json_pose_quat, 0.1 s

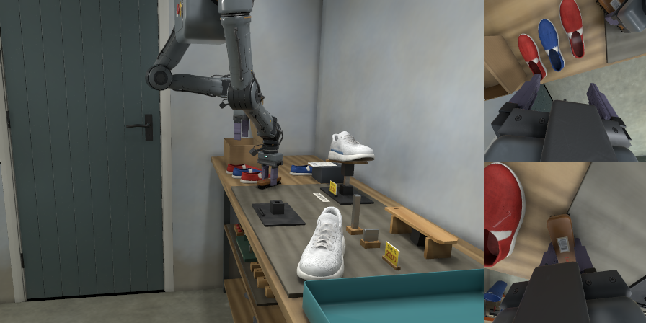R 285 88 34, 0 0 -100, 52 -85 0, 35. L 210 272 199, 0 0 -100, -55 -84 0, 94. Base. Camera -253 -1469 463, 25 94 -21, 97 -26 2
{"right": {"position": [0.285, 0.088, 0.034], "rotation": [0.001, 0.963, 0.271, 0.000], "gripper": 0.035}, "left": {"position": [0.210, 0.272, 0.199], "rotation": [0.000, -0.959, 0.285, 0.001], "gripper": 0.094}, "base": [0.000, 0.000, 0.000]}

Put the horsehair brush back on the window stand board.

{"right": {"position": [0.285, 0.088, 0.039], "gripper": 0.056}}
